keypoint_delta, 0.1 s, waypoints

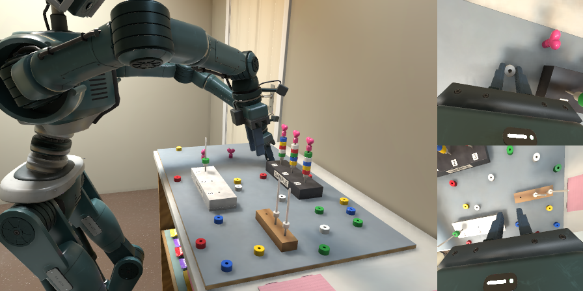R 103 253 762, 23 97 8, 30 0 -95, 28. L 212 431 1176, 40 91 13, 31 1 -95, 23. Base. Camera 460, 1 31 95, 100 -2 0

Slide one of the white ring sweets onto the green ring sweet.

R538510437503499500503498500 L500500501498500503501500495 B500500500
